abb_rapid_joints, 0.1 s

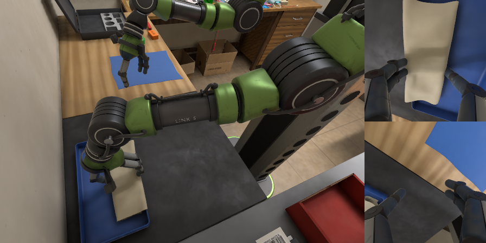R joints 4 4 97 31 -74 129, 539 -199 122, 0 0 -100, -70 -72 0, 80, tips 0 -49 145, 12 48 147, -12 48 146. L joints -10 28 50 -6 -54 -166, 628 130 40, -25 0 -97, 97 3 -25, 70, tips 0 45 145, 12 -42 147, -12 -42 147. Torso joints 749. Base. Camera 585 368 558, -27 -57 -77, -95 30 11
T_ROB_R: MoveAbsJ [3.9,3.8,96.9,30.5,-74.3,128.8], vmax, fine, tool0;
T_ROB_R: g_MoveTo 79.7;
T_ROB_R: Set_thumb [0.0,-49.0,145.1];
T_ROB_R: Set_index [11.5,47.6,146.8];
T_ROB_R: Set_middle [-11.5,48.0,146.4];
T_ROB_L: MoveAbsJ [-9.8,28.5,50.2,-6.4,-53.7,-165.9], vmax, fine, tool0;
T_ROB_L: g_MoveTo 69.6;
T_ROB_L: Set_thumb [0.0,44.6,145.0];
T_ROB_L: Set_index [11.5,-42.4,146.7];
T_ROB_L: Set_middle [-11.5,-41.9,146.7];
Set_torso [749.3];
Set_base [0.0,0.0,0.0];

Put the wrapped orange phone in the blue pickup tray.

T_ROB_R: MoveAbsJ [3.9,3.8,97.0,30.5,-74.3,128.8], vmax, fine, tool0;
T_ROB_R: g_MoveTo 79.5;
T_ROB_R: Set_thumb [0.0,-49.1,145.0];
T_ROB_R: Set_index [11.5,47.7,146.6];
T_ROB_L: MoveAbsJ [-9.3,32.3,43.2,-6.7,-48.9,-165.7], vmax, fine, tool0;
T_ROB_L: g_MoveTo 54.7;
T_ROB_L: Set_thumb [0.0,30.0,143.9];
T_ROB_L: Set_index [11.5,-29.7,145.6];
T_ROB_L: Set_middle [-11.5,-29.9,145.6];
Set_base [-0.1,0.1,0.0];
